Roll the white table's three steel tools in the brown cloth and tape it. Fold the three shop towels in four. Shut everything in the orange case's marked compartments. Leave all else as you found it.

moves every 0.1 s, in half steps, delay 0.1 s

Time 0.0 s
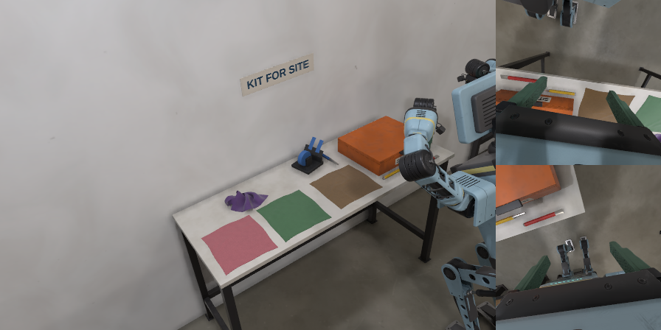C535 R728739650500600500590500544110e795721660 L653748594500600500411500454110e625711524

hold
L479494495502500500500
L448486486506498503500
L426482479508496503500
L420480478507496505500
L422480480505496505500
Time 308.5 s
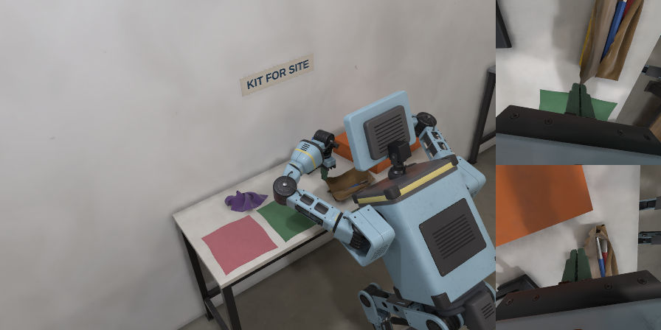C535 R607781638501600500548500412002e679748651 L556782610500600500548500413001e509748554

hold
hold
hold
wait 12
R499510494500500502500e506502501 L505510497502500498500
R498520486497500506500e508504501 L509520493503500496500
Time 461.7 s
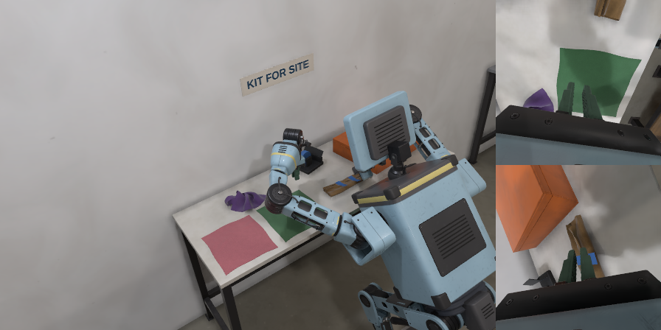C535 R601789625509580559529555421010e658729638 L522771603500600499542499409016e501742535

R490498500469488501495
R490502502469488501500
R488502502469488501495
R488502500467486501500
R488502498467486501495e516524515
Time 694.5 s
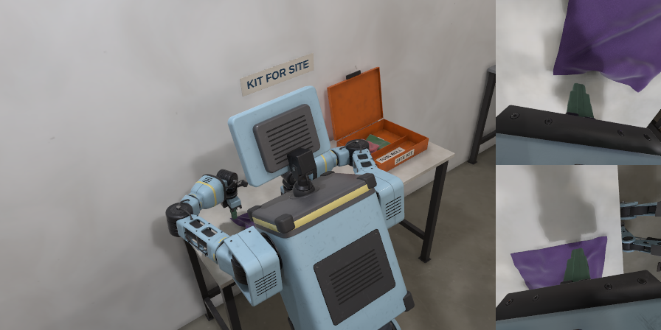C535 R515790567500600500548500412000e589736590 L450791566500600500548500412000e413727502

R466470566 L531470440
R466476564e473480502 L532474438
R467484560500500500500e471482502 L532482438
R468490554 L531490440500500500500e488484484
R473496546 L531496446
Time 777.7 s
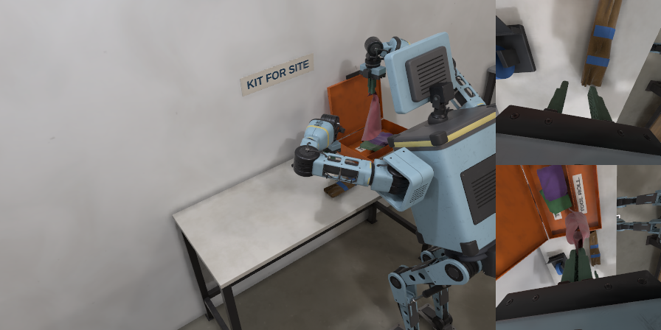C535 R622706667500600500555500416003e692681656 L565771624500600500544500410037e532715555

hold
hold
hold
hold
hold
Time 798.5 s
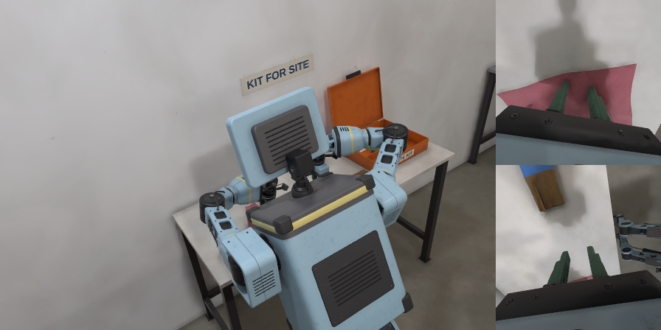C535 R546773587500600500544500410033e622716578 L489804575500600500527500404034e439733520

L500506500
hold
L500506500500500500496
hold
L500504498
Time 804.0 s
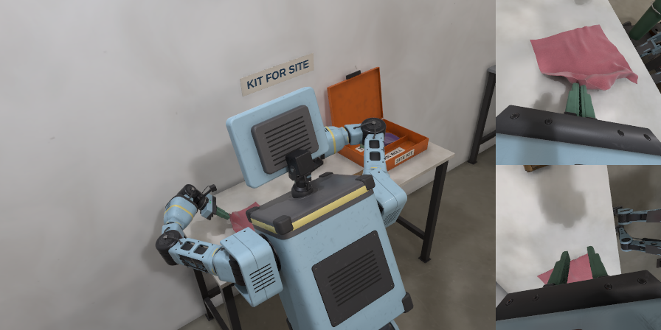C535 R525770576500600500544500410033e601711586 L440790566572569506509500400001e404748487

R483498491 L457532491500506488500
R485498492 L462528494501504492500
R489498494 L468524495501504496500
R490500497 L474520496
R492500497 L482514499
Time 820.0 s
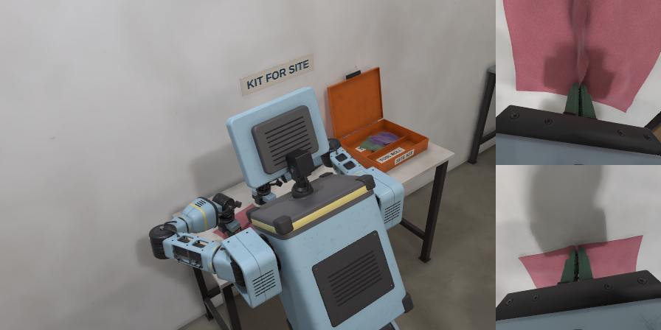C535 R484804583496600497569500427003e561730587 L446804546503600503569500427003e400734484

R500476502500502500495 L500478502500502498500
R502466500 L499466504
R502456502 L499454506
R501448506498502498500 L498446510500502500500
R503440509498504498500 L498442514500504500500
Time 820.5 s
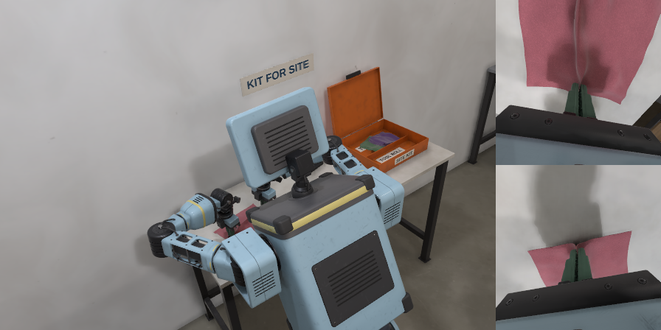C535 R484796583496600497568500427002e562726587 L446797546504600503568499427003e400731484

R504438511500506500500 L499438520500508500500
R508436513500508500500 L498436526500508500500
R509440518500510500500 L499438532498510500500
R511446522500512500500 L499444536498512500500e518466525
R512456528500512500500 L502456543500512500500
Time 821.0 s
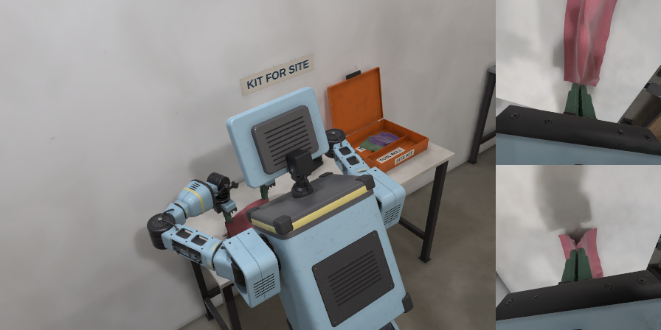C535 R486778587496600497563500422002e565717587 L445779554505600503562499421003e403722489

R512466528500512500500 L501466547500512500500
R514476530500514498500 L501476549500512500500
R513478532500514498500 L500480551500512500500
R512482530500512500500 L503484547500512500500
R511486524500510500500 L502486541500510500500
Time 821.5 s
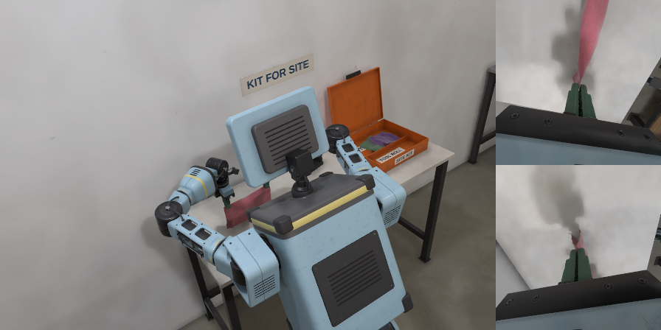C535 R489770595496600497553499415002e568714587 L445771567505600502553499415003e410718498

R509490518500508500500 L502490529500508500500
R504494511 L502494516
R501496504500502500500 L499498508
hold
R500500500 L500500500
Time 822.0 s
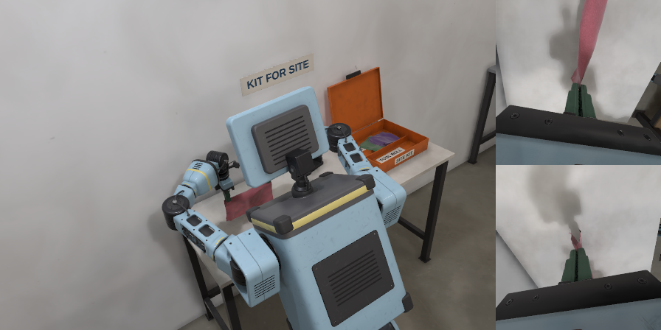C535 R491768599496600497549499413002e569713587 L445769572505600502549499413003e413718501

hold
hold
hold
hold
hold
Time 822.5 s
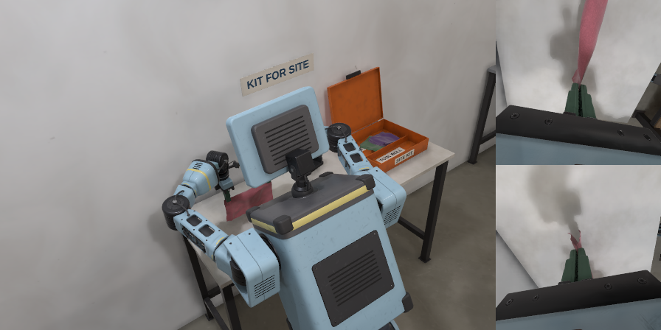C535 R491768599496600497549499413002e569713587 L445769572505600502549499413003e413718501

hold
hold
hold
hold
hold
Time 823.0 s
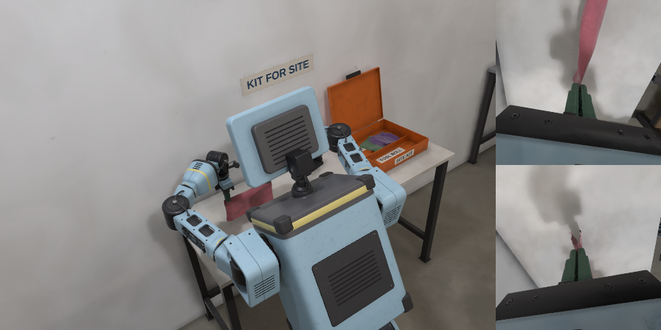C535 R491768599496600497549499413002e569713587 L445769572505600502549499413003e413718501

hold
hold
R499508506 L499508506500502500500
R500516512500502500500 L498516512
R502522512 L500522514
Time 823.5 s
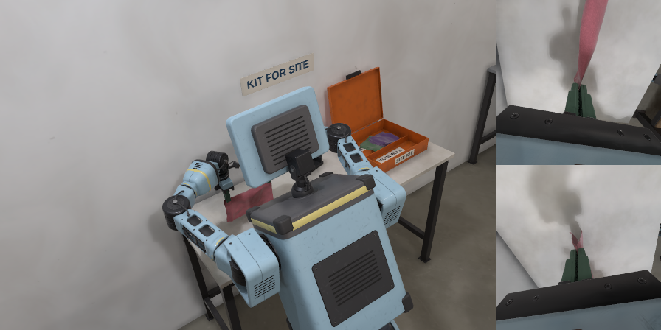C535 R491770600496600497548499412002e569714588 L445770573505600502548499412003e413719502

R503520509 L500520510502502502500
R502518502502500502500 L501518504504502503500
R502518498504500503500 L502516498
R505518493506502503500e512498502 L503516492506500503500
R508516487506502503500 L506516487508500503500
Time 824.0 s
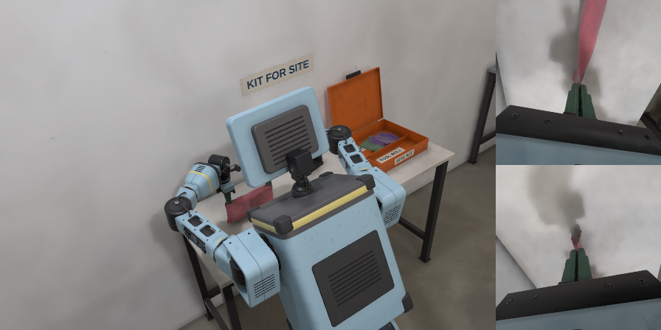C535 R492775600495600500548502412002e570716588 L445775574503600505547503412003e413721502

R512512476508500503500 L510514477508500503500
R515512468508500503500 L515512470508500503500
R520512463509500505500 L518512462507500505500
R520512461509500505500 L518512460509500505500
R520512459509500505500 L518512460511500506500
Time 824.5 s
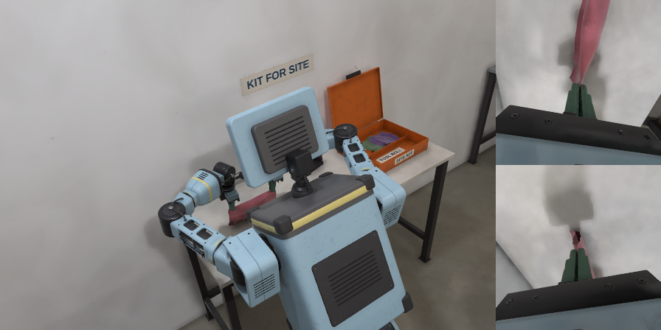C535 R496778593491599507548510413002e576716589 L449779567500599511547510412003e409722497

R520514459509500505500 L519514458512500504500
R520518459511500506500 L520518459511500506500e485496479
R520520461511500506500 L520520461511500506500
R520522459511500506500 L520520461511500506500
R520524459511500506500 L519524458511500506500
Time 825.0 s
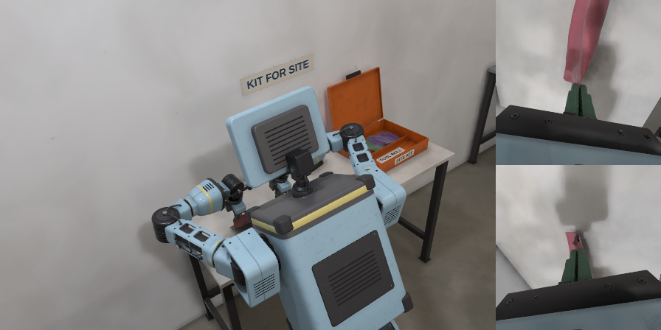C535 R501782582485598516547521414002e583716589 L455783556494597522546522414003e404722491

R520526461511500506500 L518526460511500506500
R518528462511500506500e502504500 L518528462511500506500
R518530464511500506500e502508502 L518530464511500506500
R517530466509500505500 L517530466510500503500
R517532468508502503500 L515530468508500503500
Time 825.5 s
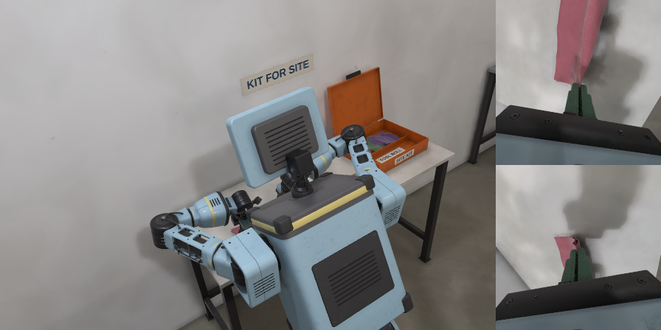C535 R507791571479594527545533417002e585720589 L460792544489594532544533417003e402728488

R514528472508500503500 L514528474508500503500
R512528472506500503500 L512530474506500503500
R512526476504500503500 L512526477504500503500
R511524479504500501500 L511524479504500503500e503510505
R509520483 L511520481
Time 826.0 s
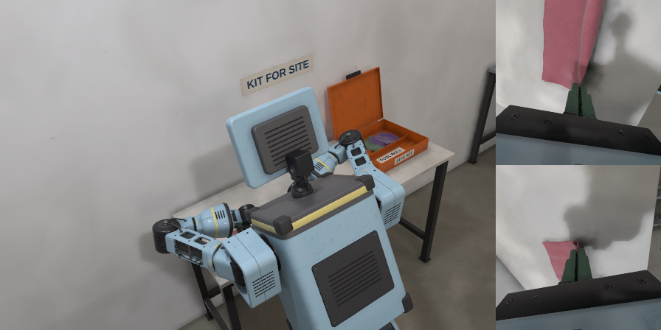C535 R510797564478592531544538419002e583724590 L463798538487592536543538418003e402732488

R507518483 L509516483
R508516485 L506514485
R505510491502500502500 L503510490
R503506494 L503506494
R500502498500500500500
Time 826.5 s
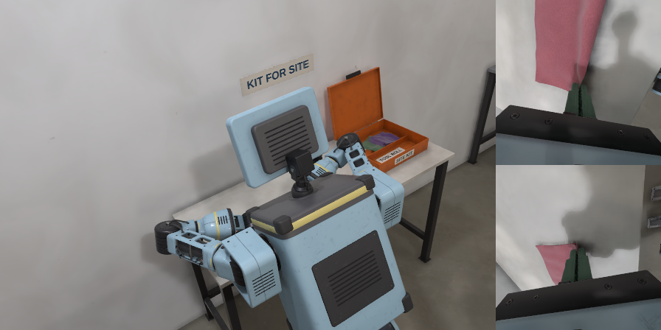C535 R512801561477592532544540419002e582728590 L465802534486592537543539419003e403735489

L500502500
hold
hold
hold
R500500500500500500514 L500500500502498500506
R500500500500500500507
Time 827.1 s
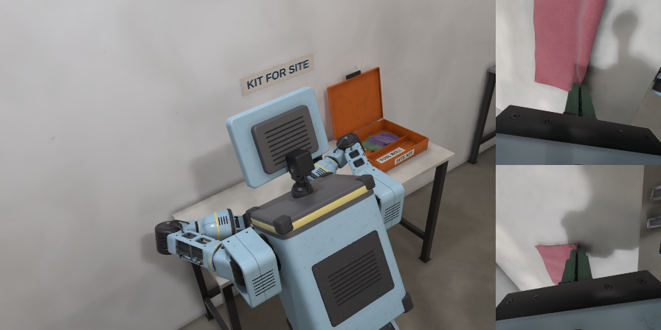C535 R512801561477592532544539419002e581728590 L465802534486592537543539419003e403735489

L500500500500500500500
hold
R500500500500500500508 L500498500500500500509
hold
L500500500
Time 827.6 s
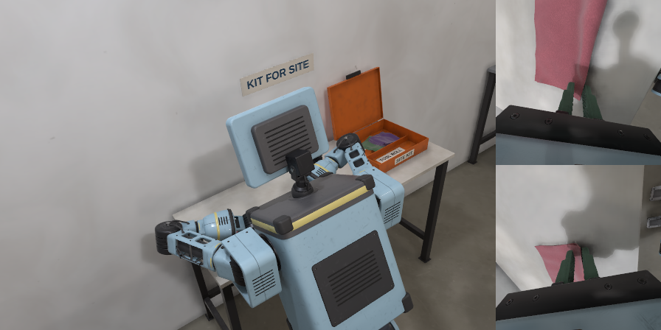C535 R512801561477592532544539419017e581728590 L465802534486592537544540419016e403735489

hold
R500500500500500500508 L500500500500500500508
hold
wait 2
R503482496500500500504 L500492498
R503466492500500500507 L501484496500500500504
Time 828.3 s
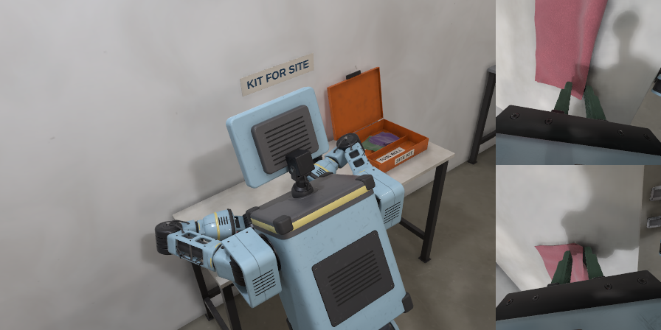C535 R512801561477592532544539419025e581728590 L465802534486592537544540419024e403735489

R501462492500498498500e500466502 L503480494
R499466496499494496503 L501480496
R494470499495488491500 L498480498498500500500
R488476500494482489500 L494480497496500499504
R483478504494476485500 L494478499
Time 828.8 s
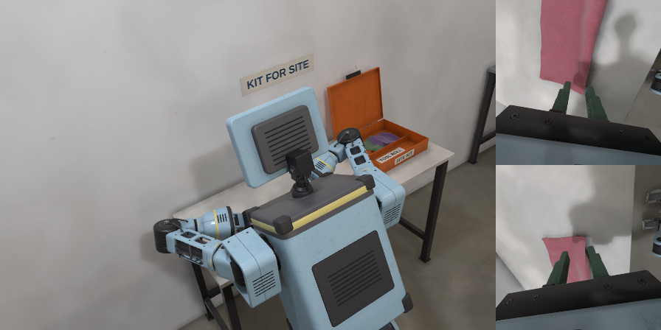C535 R512793559479593530549537421035e581721589 L466797533486592537544539419028e403732489

R483480505493474483504 L492478499498500500503
R481482505491474482500 L486478500494500497500
R481482505491474482503 L479480503492500497503
R481482507493474483500 L475478504492498497500
R481482507493474483500 L475478502490498498503
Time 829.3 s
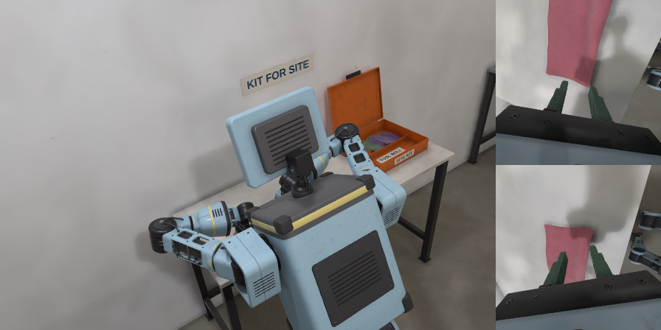C535 R507787560488597519571522433042e578715589 L462791533487594533544535418038e400728485

R481480505493472483500 L473478504488498498500
R483480507493472483504 L469476505488498496503e489476478
R481484507493472483500e471484493 L467476505488498496500e488476476
R479486505494472487500 L467478505490500497504e489480476
R479488503495470491500 L465478505488500496500e491486478
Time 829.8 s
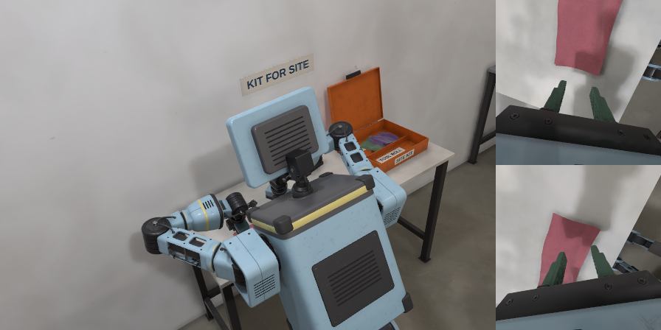C535 R501782562501599510589504455046e569711587 L454784534490597523547525415048e397721478

R480494501495468493500 L465478503488498496503
R478496499494466497500 L467478501488498496500
R474498498496464499503 L466480499490500497506
R474500496496464499500 L464480497490500497500
R476498496496466499500 L463480492490498497506
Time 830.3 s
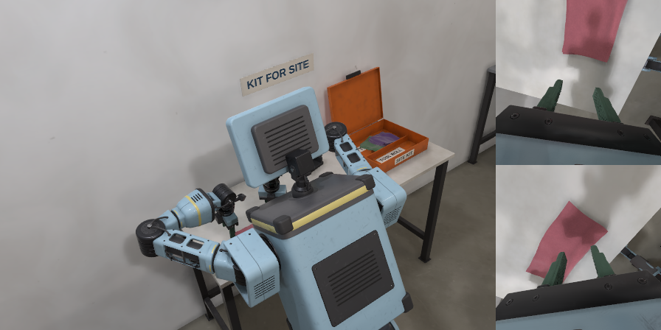C535 R496780562503600507598498481049e565711586 L446779535494599514548516414057e395719474

R476498498496466501500 L463482490490500497500
R476498498496464501500 L465482489490500497504
R476498496496464501500 L467484489490500497500
R476498496498464502503 L471486490492500497506
R476498498498466500500 L471488490492500497500
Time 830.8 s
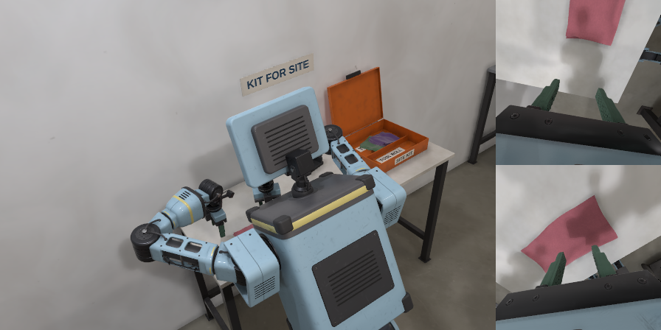C535 R489780561501600503598499518049e559714585 L435774532498600505549506413073e393718466

R476498498496466499500e483502495 L473488490492500497500
R478500497496468499500e484500496 L479492491
R480500497496472501500 L487494494496500499500e499494494
R486500498498480500500 L490496497e499490494
R492498501500488500500 L492494499498500500503e499492494
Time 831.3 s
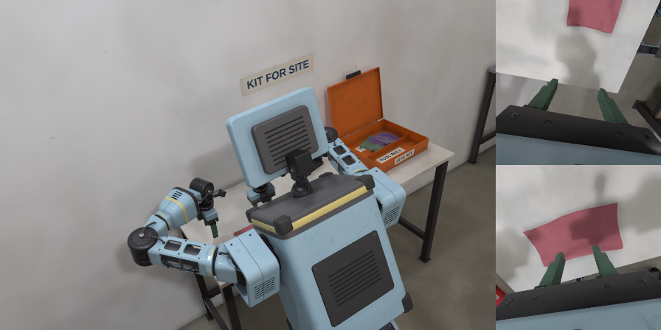C535 R483780560500600500589499546052e555715584 L430771530500600500549500413073e392717463

L494498497e499500496
hold
hold
hold
hold
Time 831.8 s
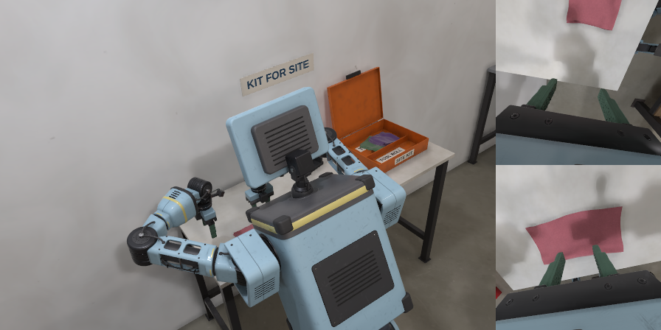C535 R482779561501600501587499549052e554715584 L429771529500600500549500413076e392717463

hold
R501534494
R504568488
R504584486
R504576488
R503558490
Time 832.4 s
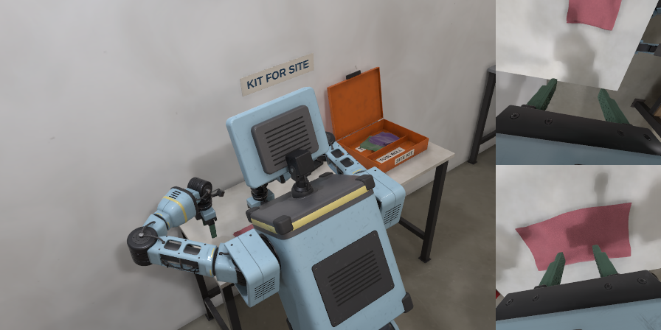C535 R483793558501600501587499549052e553723584 L429771529500600500549500413076e392717463

R501534496
R500522498
R500520498
R500520498
R500514500
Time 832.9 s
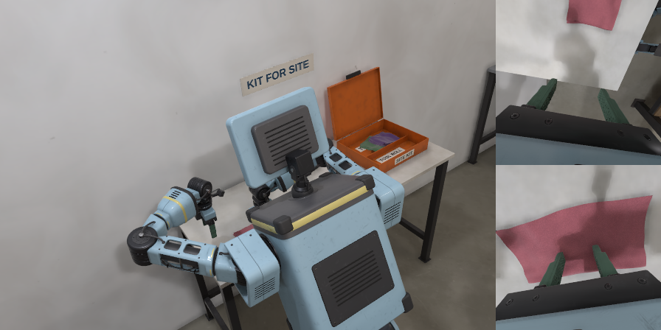C535 R483802557501600501587499549052e552728584 L429771529500600500549500413076e392717463

R500508500
hold
hold
hold
R500502500
R500504500
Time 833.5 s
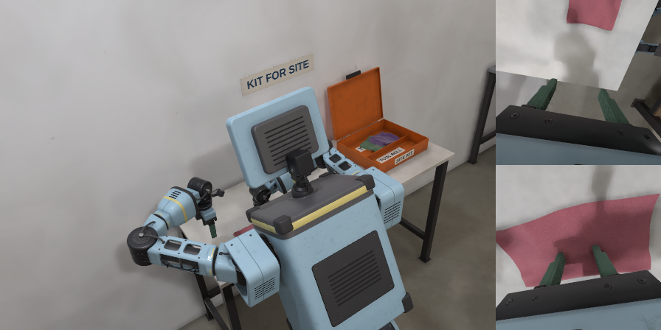C535 R483803557501600501587499549052e552728584 L429771529500600500549500413076e392717463

R500506500
R502508500
hold
hold
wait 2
R500508500500500500496
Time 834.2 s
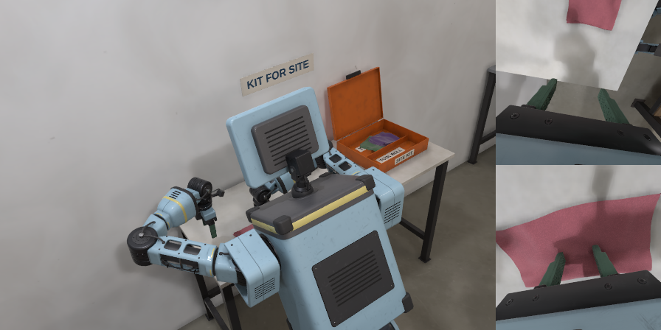C535 R483804557500600501587500549052e552729584 L429771529500600500549500413076e392717463

hold
R502510500
R502508500
R502508500498500498494
hold
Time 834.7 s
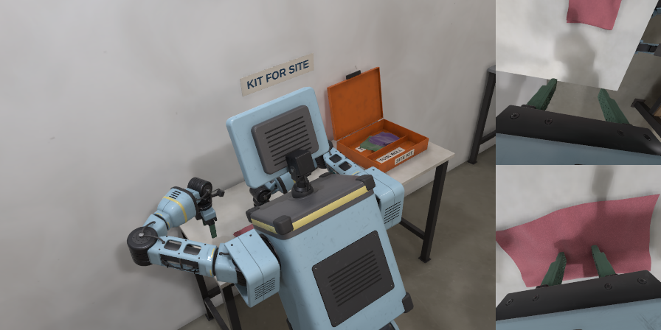C535 R483804557500600500587500549042e552729584 L429771529500600500549500413076e392717463

hold
hold
R502510500500500500496
hold
R502508500
hold
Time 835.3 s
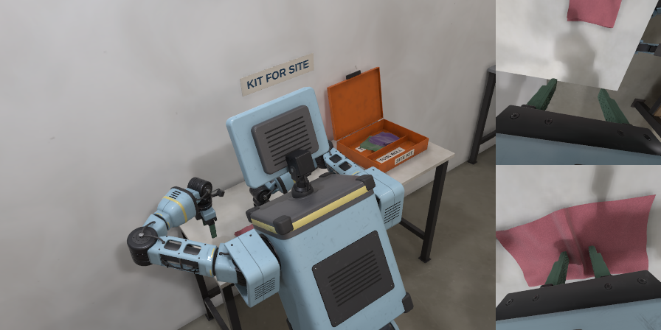C535 R483804557500600500587500549038e552729584 L429771529500600500549500413076e392717463

R502508500500500498496
R502510500
hold
R502508500
R502508500500500500495
hold
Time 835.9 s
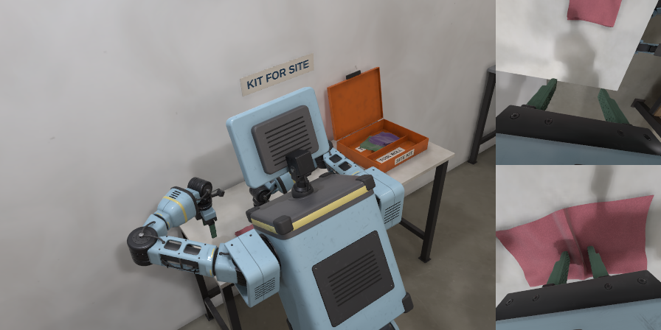C535 R483804557500600500587500549030e552729584 L429771529500600500549500413076e392717463

hold
R502510500
R502510500500500498496
hold
R502508500
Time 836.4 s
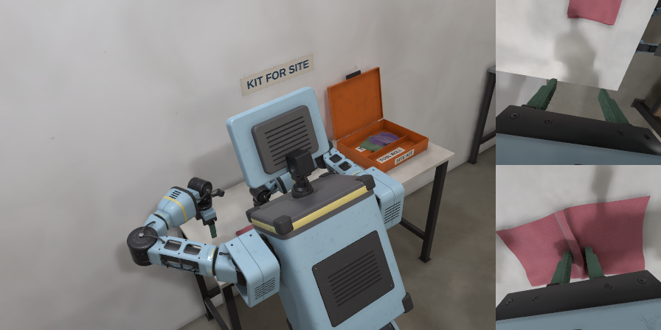C535 R483804557500600501587500549026e552729584 L429771529500600500549500413076e392717463

hold
R502508500498500500495
hold
R502510500
hold
R502508500500500498495
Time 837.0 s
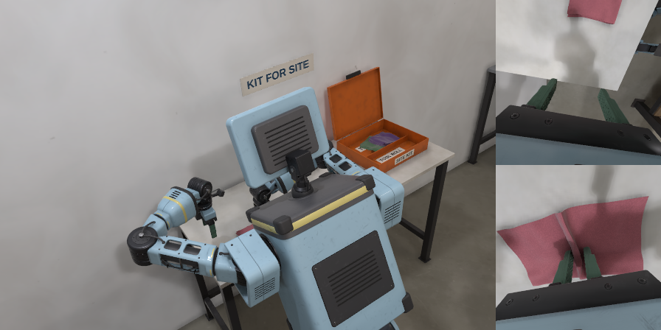C535 R483804557500600500587500549021e553729584 L429771529500600500549500413076e392717463

hold
hold
R502510500
R502510500500500500496
hold
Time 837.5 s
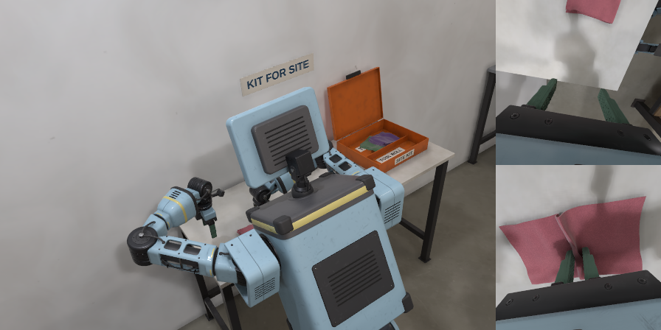C535 R483804557500600500587500549013e552729584 L429771529500600500549500413076e392717463

R500508500
hold
R500508500500500500493
R502508500500500500493
R502510500
hold
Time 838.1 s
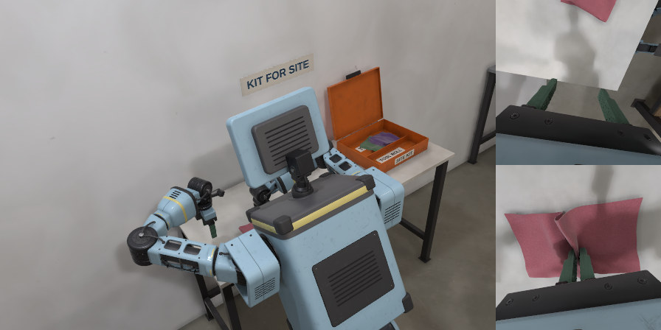C535 R483804557500600500587500549007e552729584 L429771529500600500549500413076e392717463

hold
hold
R502508500
hold
hold
hold
hold
R500510500
hold
hold
R502508500
hold
hold
hold
R502510500
hold
hold
hold
R502508500
hold
hold
hold
R502510500
hold
hold
hold
R502508500
hold
hold
hold
R502510500
hold
hold
hold
R502508500
hold
hold
hold
R502510500
hold
hold
hold
R502508500
hold
hold
hold
R502510500
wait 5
R502504500
R502498500
R500488502498502498500
R500476500
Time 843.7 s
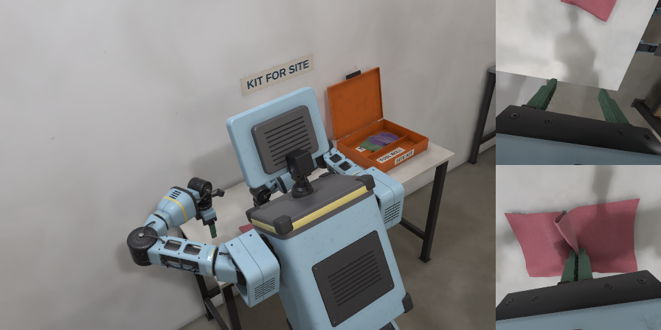C535 R484803557500600500587500549004e553728584 L429771529500600500549500413076e392717463

R500462498
R500448500
R499436504
R501432506
R501426508
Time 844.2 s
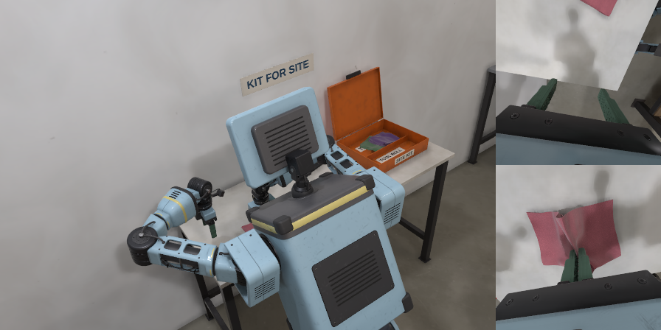C535 R483790558501600500588499548004e554721585 L429771529500600500549500413076e392717463

R502424514
R503424521e512454498
R506426525
R509430532500498500500
R512436538
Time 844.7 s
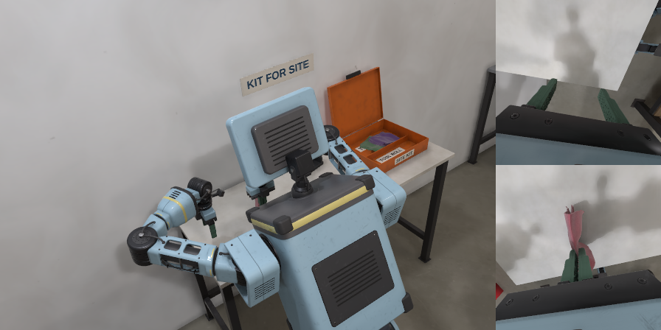C535 R484771562501600500588499548004e557712584 L429771529500600500549500413076e392717463

R513440545500498500500
R513442545500498500500
R514450541500496500500
R513456534
R508468526
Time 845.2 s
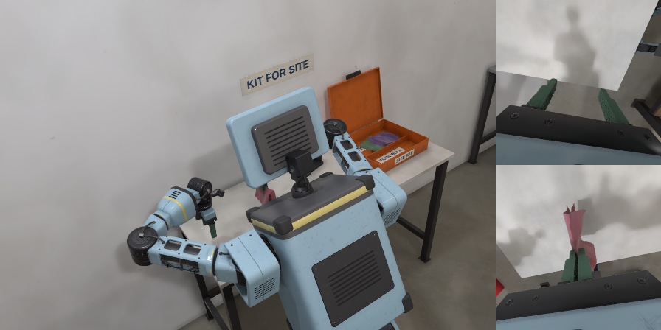C535 R488755573500600499586500550004e563706585 L429771529500600500549500413076e392717463

R504482517
R501494508
R502498502
hold
hold
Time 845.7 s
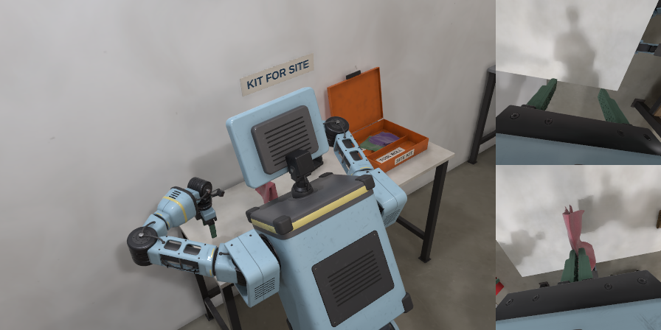C535 R489751577500600499586500551004e565704585 L429771529500600500549500413076e392717463

hold
hold
hold
B500499500
B500496500
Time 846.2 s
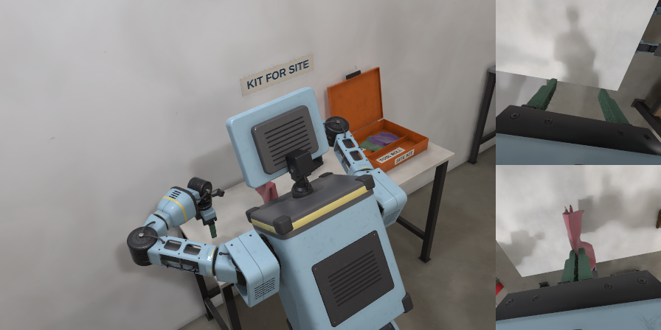C535 R489751577501600500586500551004e565704585 L429771529500600500549500413076e392717463

R500500500 B500494500
B500491500
B501489500
B501487500
B501486500
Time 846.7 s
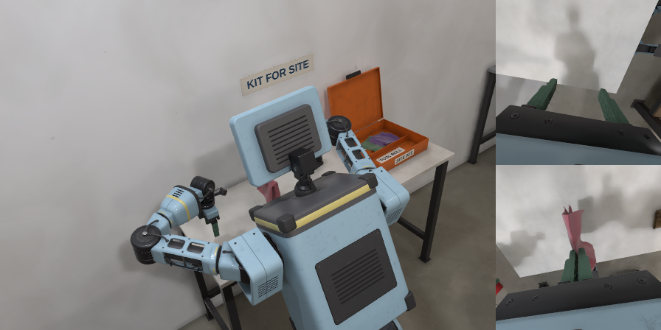C535 R492751579501600500586500551004e568704587 L432771531500600500549500413076e395717465

B500483500
B500481500
B501479499
B501477499
B501475500
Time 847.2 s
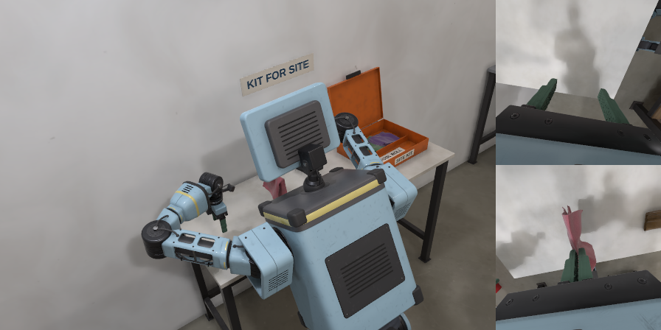C535 R500751584501600500586500551004e576704591 L440771536500600500549500413076e403717470

B501474500
B501472500
B501470500
B501468500
B501467499
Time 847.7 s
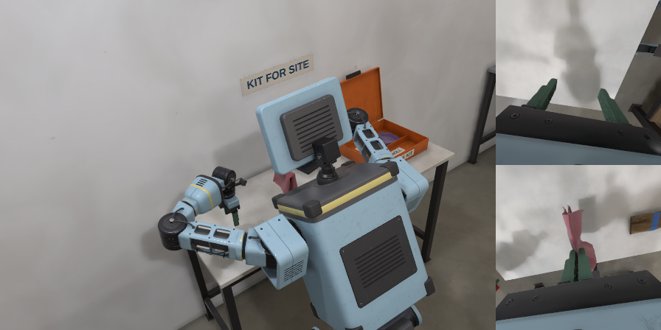C535 R512751591501600500586500551004e589704599 L452771544500600500549500413076e416717478

B501466499
B502465500
B502464500
B501463499
B501462499
